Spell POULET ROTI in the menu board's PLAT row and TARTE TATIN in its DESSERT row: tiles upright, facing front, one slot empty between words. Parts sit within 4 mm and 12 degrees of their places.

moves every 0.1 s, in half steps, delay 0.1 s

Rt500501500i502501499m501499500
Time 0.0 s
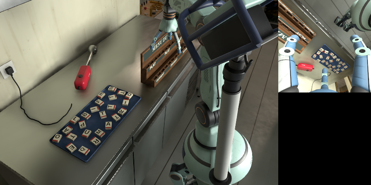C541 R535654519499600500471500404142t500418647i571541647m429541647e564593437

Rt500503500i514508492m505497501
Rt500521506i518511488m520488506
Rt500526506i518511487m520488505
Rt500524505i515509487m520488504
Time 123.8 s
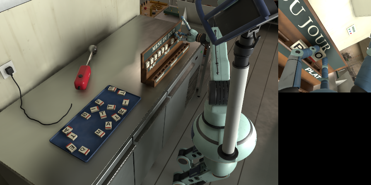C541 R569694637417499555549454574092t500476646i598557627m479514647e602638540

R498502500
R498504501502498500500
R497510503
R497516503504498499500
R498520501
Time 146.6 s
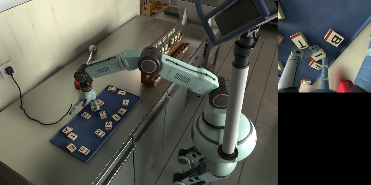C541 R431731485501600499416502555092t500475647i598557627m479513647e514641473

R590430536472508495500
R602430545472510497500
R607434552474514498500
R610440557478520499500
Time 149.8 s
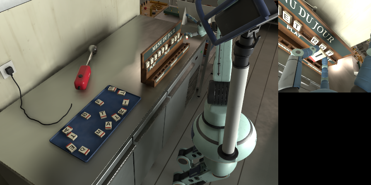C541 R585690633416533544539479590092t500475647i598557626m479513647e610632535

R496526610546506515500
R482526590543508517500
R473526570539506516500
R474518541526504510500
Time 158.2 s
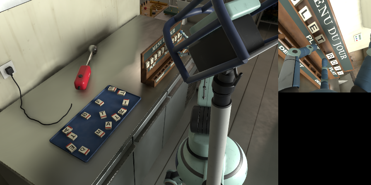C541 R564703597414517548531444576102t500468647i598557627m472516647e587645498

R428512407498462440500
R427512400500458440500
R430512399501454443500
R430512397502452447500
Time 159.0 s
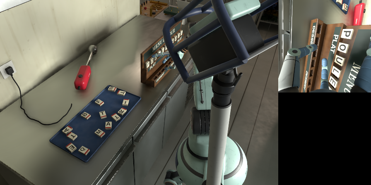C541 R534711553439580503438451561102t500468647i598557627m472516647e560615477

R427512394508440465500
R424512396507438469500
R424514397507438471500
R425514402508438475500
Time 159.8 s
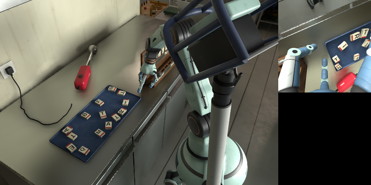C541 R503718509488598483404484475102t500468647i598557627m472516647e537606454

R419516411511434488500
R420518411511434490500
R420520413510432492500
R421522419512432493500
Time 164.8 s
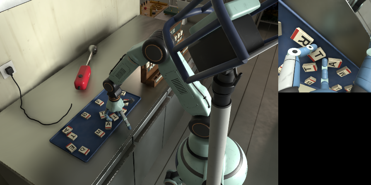C541 R466737468499600500467500406102t500468647i598557627m472516647e517610439

R500500500
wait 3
Rt500507499m507496500
hold
hold
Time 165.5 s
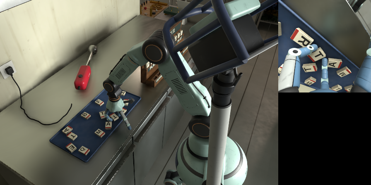C541 R466737468499600500467500406095t500473647i598557627m476514647e517610439

hold
Rt500505499m503498499
Rt500507499m504497499
Rt500509498m505495498
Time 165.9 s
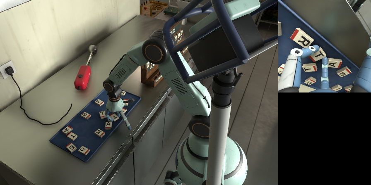C541 R466737468499600500467500406093t500475647i598557627m478514647e517610439

Rt500508498m505493498
Rm506491497
Rt500505498m507489496
hold
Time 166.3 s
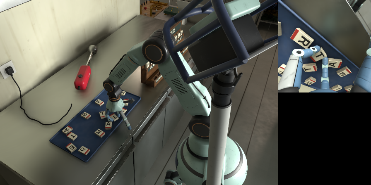C541 R466737468499600500467500406092t500477647i598557627m478514647e517610439

hold
R503488503500502502500
R506476510497508503500
R513472522489526504500
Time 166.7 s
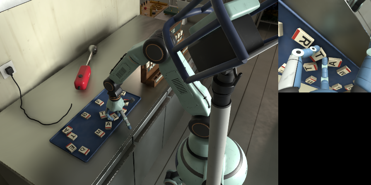C541 R467735469498600499465498406092t500476647i598557627m477513647e519609439

R523472534479546503500
R534472555470562505500
R543474570465570508500
R551476578462572512500
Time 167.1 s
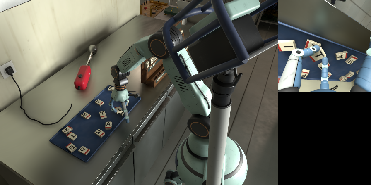C541 R473729479489598481430479432092t500476647i598557627m477513647e525608447

R553478580462572513500
R555480581463572518500
R557482579462572522500
R559482580463570526500
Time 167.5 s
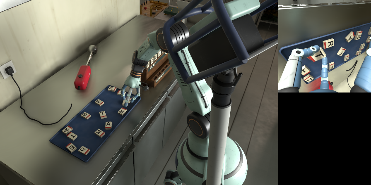C541 R484724496462587467412456485092t500476647i598557626m477513647e534610459

R559482580464568530500
R562482576465568535500
R562482575466568537500
R564482575468568540500
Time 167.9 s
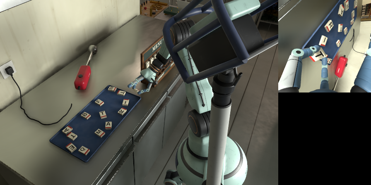C541 R497719513427564475432439541092t500476647i598557626m477513647e546614472

R567482574471566542500
R571482573474568547500
R573482571478568548500
R574482569484568550500
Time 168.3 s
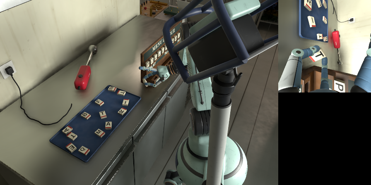C541 R512714530406533508484436575092t500476647i598557626m477513647e559619481

R572484567488566549500
R559492553492560541500
R546498542496552536500
R524504528498534524500
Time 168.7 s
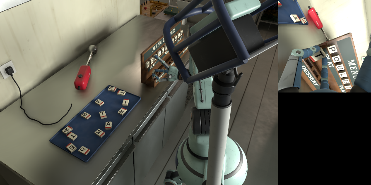C541 R525711543412505548537445575092t500476647i598557627m477513647e566626488

R508510518499518514500
R498508508501508506500
hold
R498500500
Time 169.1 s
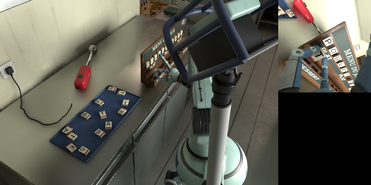C541 R527712546416499555547447571092t500476647i598557627m477513647e565629491

hold
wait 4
R500502500500500502500
R500506500
R502512499503498503500
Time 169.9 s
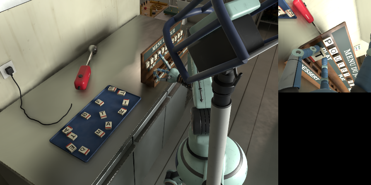C541 R527712546416498555548448571092t500476647i598557627m477513647e565630491

R502518499505496503500
R502520499504498501500
R500522500
R500520500
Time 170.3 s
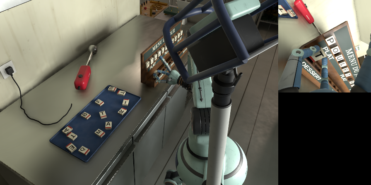C541 R527716545416496554547447570092t500476647i598557627m477513647e566635495

R500518500
R500514500
R500510500
hold
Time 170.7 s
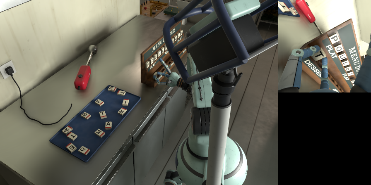C541 R527719545416496554547447570092t500476647i598557627m477513647e566638496

hold
hold
Rt500487500m492505500
Rt500484499m489507500
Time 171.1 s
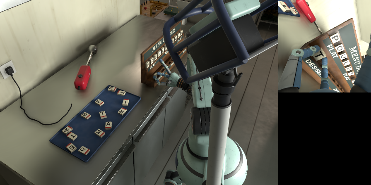C541 R527720545416496554547447570094t500474647i598557627m477513647e566638496

Rt500485498m489507499
Rt500496499m495503500
Rt500505501m502499500
Rt500508501m504497500
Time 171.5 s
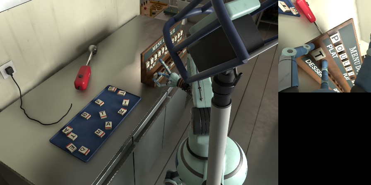C541 R527720545416496554547447570109t500463646i598557627m468519647e566638496

Rt500507501m504497500
hold
hold
Rm501500500
hold
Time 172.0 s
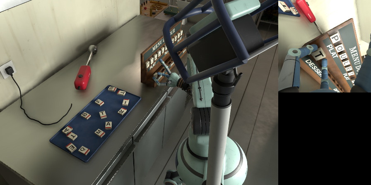C541 R527720545416496554547447570101t500469647i598557627m472516647e566638496

hold
R504498491498502501500
R509496480494502501500
R506494458483494502500
R494492437472484506500
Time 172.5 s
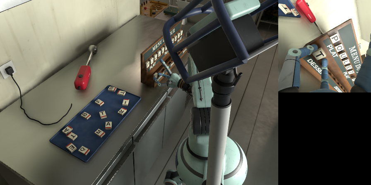C541 R528719541415499553547452574101t500470647i598557627m472516647e568635495

R469490423463468508500
R447490413459452507500
R431492411461442501500
R419494417466436494500
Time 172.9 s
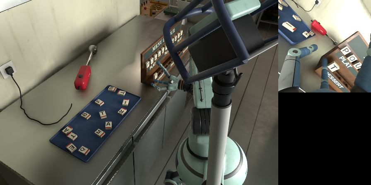C541 R518717522403507524522477595101t500470647i598557627m472516647e565629490

R411496423476434488500
R404496428483432484500
R403498434491432479500
R402498437495430476500
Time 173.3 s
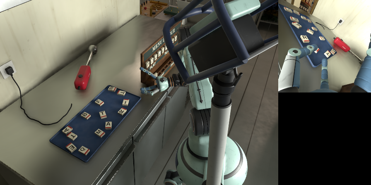C541 R498717505405519475473491596101t500470647i598557627m472516647e551626486

R401498441502432474500
R399498443508436473500
R397500442515438473500
R395500442521442474500
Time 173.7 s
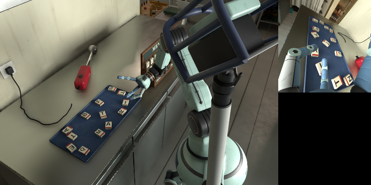C541 R477717491434538435429497571101t500470647i598557627m472516647e533626479

R395500442524446475500
R393502441529450474500
R391504439532454477500
R390504437536458480500
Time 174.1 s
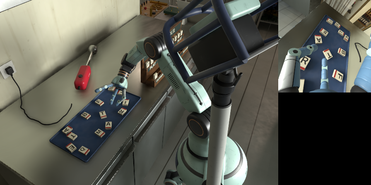C541 R454719478471562427408502539101t500470647i598557627m472516647e515628468

R393506433537464482500
R391508431539468485500
R392510429542474487500
R392512427545478490500
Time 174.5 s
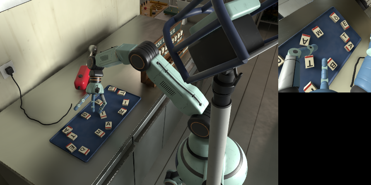C541 R432721463497583445401507516101t500470647i598557627m472516647e500634455

R395516422547482495500
R402520421546486497500
R419522433544492498500
R439522446539496499500
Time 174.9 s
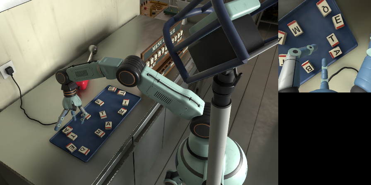C541 R411725448505597476401507507101t500470647i598557627m472516647e488642439

R463520466527498500500
R482518481514500501500
R493512494
R499506498502500500500
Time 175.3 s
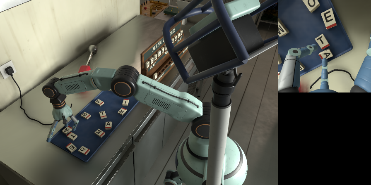C541 R406729443505599489400506508101t500470647i598557627m472516647e484646433

hold
hold
hold
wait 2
R500508502
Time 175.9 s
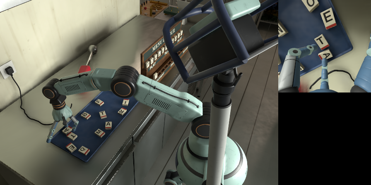C541 R406729443505599490400506508101t500470647i598557627m472516647e484646433

R501516502500502500500
R501520502
R500518502
R500516500
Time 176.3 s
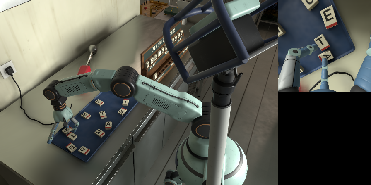C541 R406733444505599490401506509101t500470647i598557627m472516647e484647433

R502510500
R507504506
R512502509
R517502514m498500501
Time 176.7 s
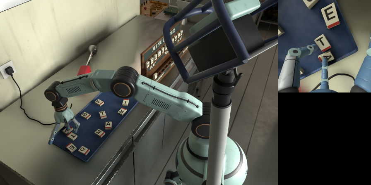C541 R407734445505599490401506509100t500470647i598557627m474516646e484647433

R521502517m496500501
R519502515m494499502
R513500513m493500502
R504492509m493500502
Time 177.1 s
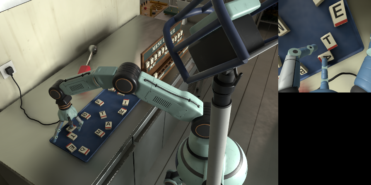C541 R411734448505599490401506509101t500470647i598557627m472515647e487642435

R493484504502500500500m494502501
R482480500505500503500m499501500
R476482498511500505500m504501499
R475490500513500505500m505500499
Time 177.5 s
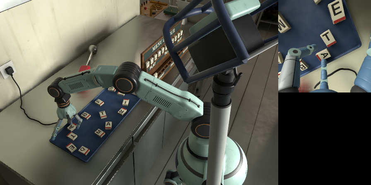C541 R408730449503600494400504509103t500470647i598557627m468517648e486643434

R475494500511500507500
R482496500507500506500
R488498499
R494500501502500500500
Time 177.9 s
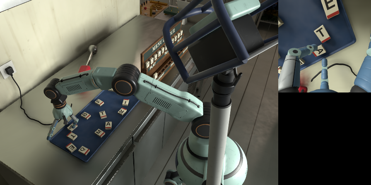C541 R403729449500600500400500509101t500470647i598557627m471516647e485644432

hold
hold
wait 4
R500504500
R500508502
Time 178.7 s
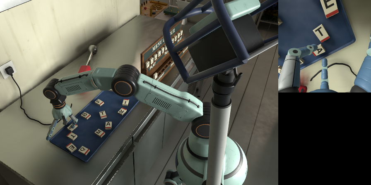C541 R403729449500600500400500509101t500470647i598557627m471516647e485644432

R500518502500498500500
R500524502500496500500
R500526500
R500526500
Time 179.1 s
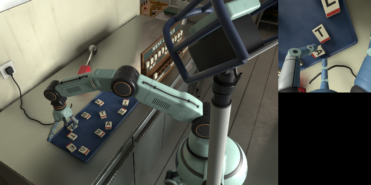C541 R403733449500600500400500507101t500470647i598557627m471516647e484646432

R500520500
R500514500
hold
hold
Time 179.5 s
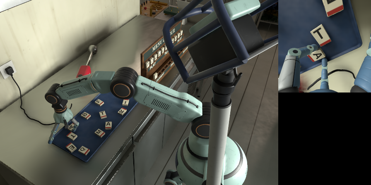C541 R403737449500600500400500507101t500470647i598557627m471516647e484648433

hold
hold
Rt500506500m507496500
hold
hold
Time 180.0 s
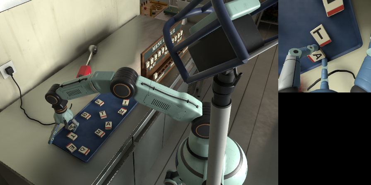C541 R403737449500600500400500507095t500474647i598557627m476514647e484647433

hold
Rt500503498m504497498
Rt500505497m506496498
Rt500506497m507495497
